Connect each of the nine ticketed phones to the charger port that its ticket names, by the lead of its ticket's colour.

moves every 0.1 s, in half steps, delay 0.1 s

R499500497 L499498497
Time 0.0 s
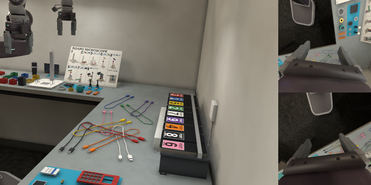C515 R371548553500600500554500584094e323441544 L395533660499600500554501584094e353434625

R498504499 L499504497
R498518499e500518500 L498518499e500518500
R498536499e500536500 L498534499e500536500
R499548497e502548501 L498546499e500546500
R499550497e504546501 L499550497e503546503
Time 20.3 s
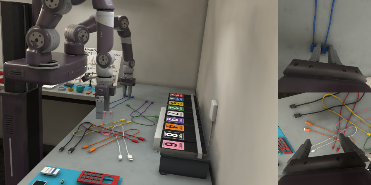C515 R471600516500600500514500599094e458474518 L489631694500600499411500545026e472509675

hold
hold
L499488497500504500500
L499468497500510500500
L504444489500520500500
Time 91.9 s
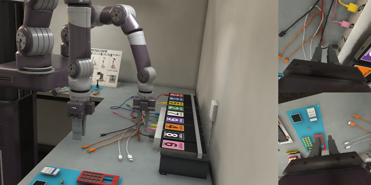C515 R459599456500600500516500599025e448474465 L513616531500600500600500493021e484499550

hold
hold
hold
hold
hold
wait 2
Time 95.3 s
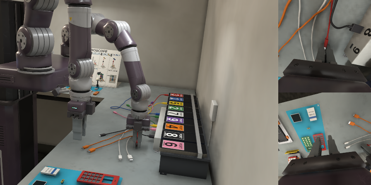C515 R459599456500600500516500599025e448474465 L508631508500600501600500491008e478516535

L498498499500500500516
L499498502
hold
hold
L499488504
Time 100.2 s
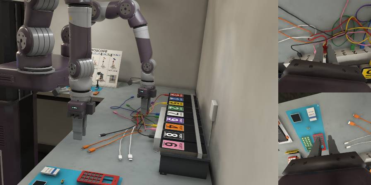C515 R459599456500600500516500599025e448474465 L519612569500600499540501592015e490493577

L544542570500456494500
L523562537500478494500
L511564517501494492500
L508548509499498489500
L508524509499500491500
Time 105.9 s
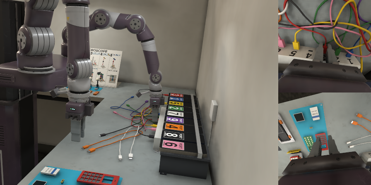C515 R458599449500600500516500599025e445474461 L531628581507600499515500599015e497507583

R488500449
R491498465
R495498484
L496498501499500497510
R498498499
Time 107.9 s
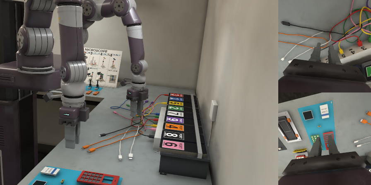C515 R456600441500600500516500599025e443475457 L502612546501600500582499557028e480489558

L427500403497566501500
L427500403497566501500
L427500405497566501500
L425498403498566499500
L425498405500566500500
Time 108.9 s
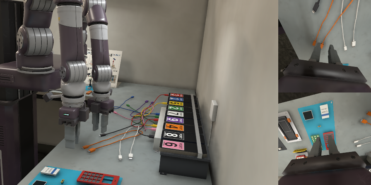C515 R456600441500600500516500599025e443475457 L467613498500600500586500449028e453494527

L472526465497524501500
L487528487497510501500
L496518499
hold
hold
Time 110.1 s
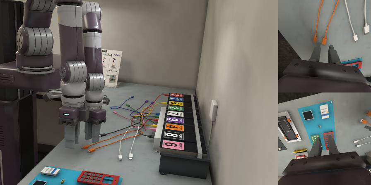C515 R456600441500600500516500599025e443475457 L464622494499600499579501439028e452502523

L503558510
L500544506
L499524502
hold
L499504502
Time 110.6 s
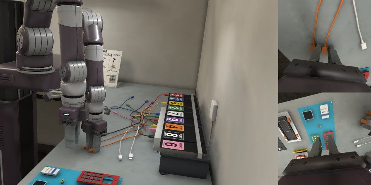C515 R456599441500600500516500599025e443475457 L465631495499600500579500439028e454510521

hold
hold
R497498501 L499504502500500500472
R497498501 L499500502
L499484502498496499500
L497460503498492499500
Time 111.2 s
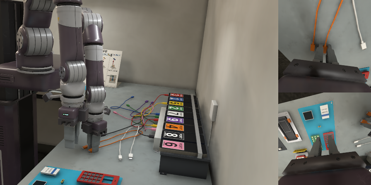C515 R456600441500600500516500599025e443475457 L465631496499600500580500439015e453509521

L499424502500486500500
L504406508500478500500
L526420534500458500500
L551450566502442501500
L570476585501432503500
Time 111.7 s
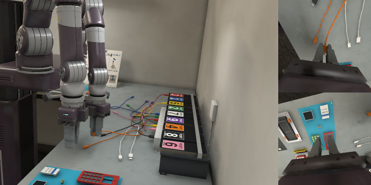C515 R456600441500600500516500599025e443475457 L468614500500600499591500459015e453495527

L576492594502430501500
L578498594500430500500
L575500595501430498500
L575498595503430499500
L575498595503430499500
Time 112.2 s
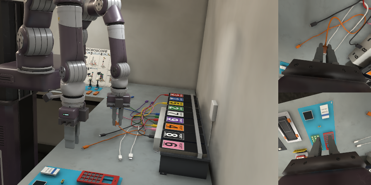C515 R456600441500600500516500599025e443475457 L489612525500600498597501526015e470490544

L577500596502428501500
L577500596500428500500
L577498596501430498500
L575498595503430499500
L575498595503430499500
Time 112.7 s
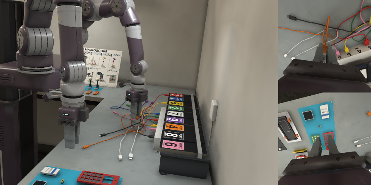C515 R456600441500600500516500599025e443475457 L508612549500600499563501578015e483490561

L575502595501430498500
L571516590501434498500
L562532578501442498500
L538552551501464498500
L518564523
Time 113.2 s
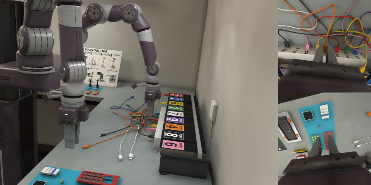C515 R456599441500600500516500599025e443475457 L524618569501600499517501599015e492498575

L505556510
L505536510
L504516508501500498500
hold
hold
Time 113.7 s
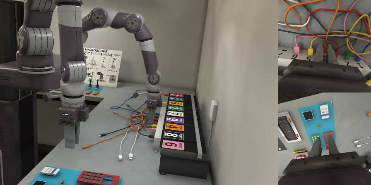C515 R456600441500600500516500599025e443475457 L525627571502600500516500599015e495506576

L497500501
hold
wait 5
L504498501
L506498500
L509500499
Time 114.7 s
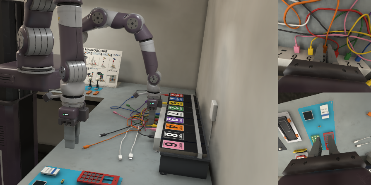C515 R456600441500600500516500599025e443475457 L526627571502600500516500599015e495507576

L509500499
L506498500
L506498500
L509498499
L511500499
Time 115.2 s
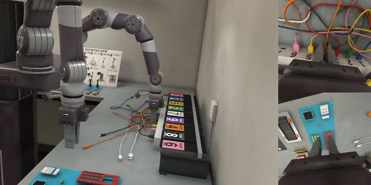C515 R456599441500600500516500599025e443475457 L528627570501600500516500599015e496508576

L515500499499500497500
L518500498
hold
hold
hold
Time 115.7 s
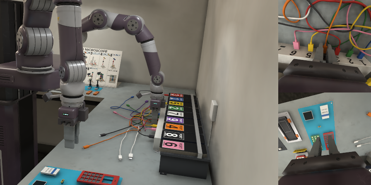C515 R456599441500600500516500599025e443475457 L529627570501600500516500599015e496509576

hold
L513500500
L518498498
hold
hold
L511500499
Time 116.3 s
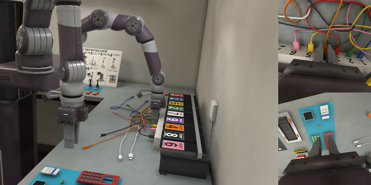C515 R456599441500600500516500599025e443475457 L530627570500600500516500599015e496509576

L504500501
R502500501 L499500502
L497500501
hold
hold
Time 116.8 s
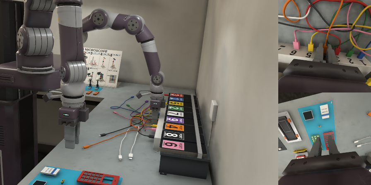C515 R456600441500600500516500599025e443476457 L530627570502600499516500599015e496508576

hold
R512504515500512500503 L497498501500500500510
R530510529500524500500 L497494501
R551518549500540500500 L493476502
R565524562500552500500 L487454506
R577528573500560500500 L477428518499500502500
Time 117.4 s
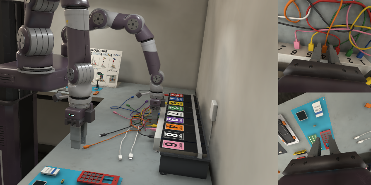C515 R464603448500600500536500593028e452479462 L529624570502600500516500599025e495503576

R579530578501564498500 L466414533
R581530578501566498500 L455426565501500503500
R583530579501566498500 L449446594
R583530579501564498500 L445462610
R580530576501562498500 L447466611501500503500
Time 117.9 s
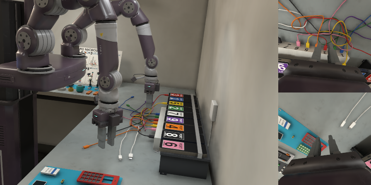C515 R485611468499600500581501559028e468488476 L519607585502600499516500599025e486486588

R572526567501556498500 L451468600
R557522555501546498500 L460472581
R541516540501534498500 L469480559
R527510526501522498500 L478486539
R514504513501512498500 L487492521
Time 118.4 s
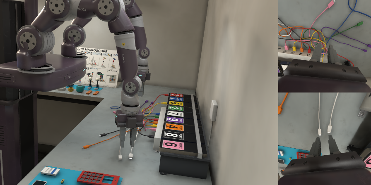C515 R500617482499600499598501521028e476495487 L509601605501600499516501599025e480479600

L494496506501500503500
hold
hold
hold
hold
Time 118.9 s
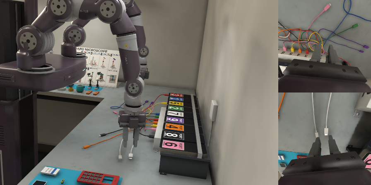C515 R501617483500600500598500518028e476495487 L508600607500600500516500599025e480479601

hold
hold
hold
hold
L497498497
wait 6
R501506509500512500500
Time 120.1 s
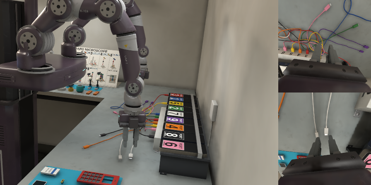C515 R501617483500600500598500518028e476495487 L507600607500600500516500599025e480479601

R504518520500524500500
R506534525500528500500
R505546523500526500500
R504546514
R500542506501506498500
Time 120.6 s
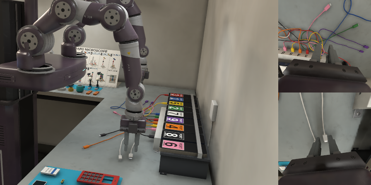C515 R503626488499600500600501499028e480503490 L508600607500600500516500599025e480479601

R497530501 L498498499
R498518499
hold
hold
hold
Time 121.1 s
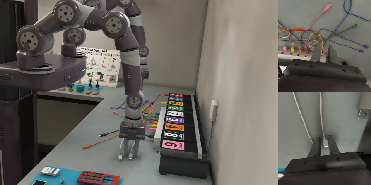C515 R503631489500600500600500498028e481507490 L507600607500600500516500599025e480479601

R498502499500500500472
hold
hold
hold
R496498499499498502500
R496480499499494502500
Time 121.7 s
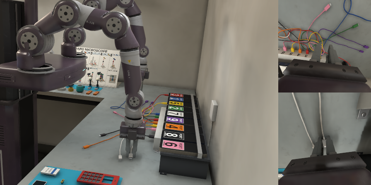C515 R503631489500600500600500498015e481507490 L508600607500600500516500599025e480479601

R499456504500484500500
R507432523500462500500
R517426550500440500500
R529450582500422500500
R536480605501412503500
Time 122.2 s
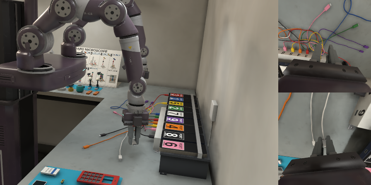C515 R506617498501600499593500537015e477496498 L507600607500600500516500599025e480479601

R543496616502408501500
R544500619503406499500
R542502618501406498500
R540506613501410498500
R530524586501432496500
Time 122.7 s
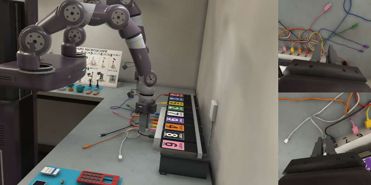C515 R517617528501600498536501593015e479503517 L508600607500600500516500599025e480479601

R520544558501456496500
R513546530501478496500
R509534516501492496500
R504518506
hold
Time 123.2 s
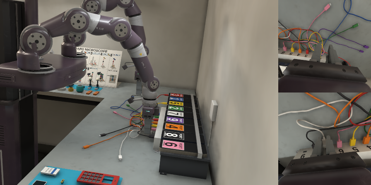C515 R521626537503600499516500599015e480513523 L508600607500600500516500599025e480479601

R496500499501500498500
hold
hold
hold
hold
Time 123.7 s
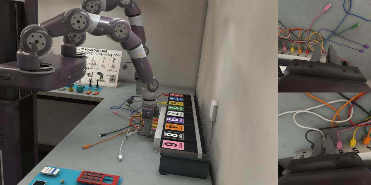C515 R521627537504600499516500599015e480513523 L508600607500600500516500599025e480479601

hold
hold
hold
hold
R499498497
hold
R499498497
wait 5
R504498499
R508498501
R509498499
R509498499
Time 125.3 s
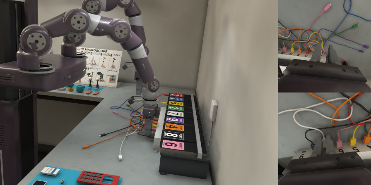C515 R522627537504600499516500599015e480514522 L508600607500600500516500599025e480479601

R507498498
R507498498
R508496496
R511498498
R514498496
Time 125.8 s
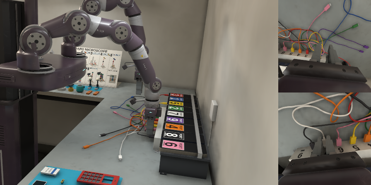C515 R524627537503600500515500599015e481515522 L507600607500600500516500599025e480479601

R516498495
hold
hold
hold
R521498494
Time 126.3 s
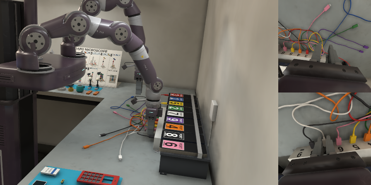C515 R524627537502600500515500599015e481516522 L507600607500600500516500599025e480479601

R525498494
R523498493
R519498494
R512498496
R503498497
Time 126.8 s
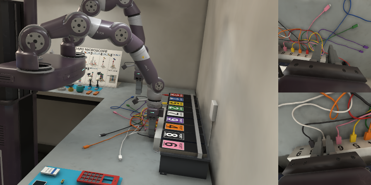C515 R525627537502600500515500599015e482517521 L507600607500600500516500599025e480479601

R499498497
R496498499
hold
hold
hold
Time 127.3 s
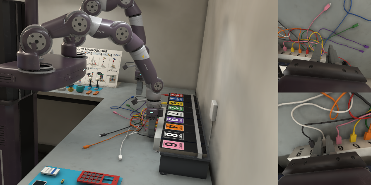C515 R525627537504600500516500599015e481516522 L508600607500600500516500599025e480479601

hold
R497496497500500500510 L492502510500482500500
R494494498 L488506523500460500500
R491480501 L483510538500434500500
R484462499 L479514550500416500500
